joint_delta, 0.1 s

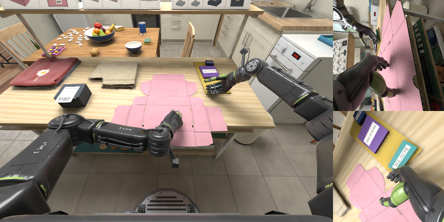R joints 73 46 -73 67 101 -58 95, 640 -222 879, 17 92 -36, 41 -40 -82, 63, tips 15 8 124, 21 85 126, 4 86 125, -12 87 122, -27 88 109. L joints 62 20 -93 123 4 -89 31, 430 -7 816, 60 34 -72, -55 83 -6, 73, tips 13 -3 124, 20 -90 126, 4 -91 125, -12 -91 122, -28 -93 108. Torso joints 338. Base. Head 0 50. Camera 98 -2 1302, 64 0 -77, 0 -100 0

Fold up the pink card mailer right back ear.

R517458483456496474626499m500500500r500500500l500500500 L482496428501347482537501t502500500i501499500m500500500r500500500l500500500 T501 B500500500
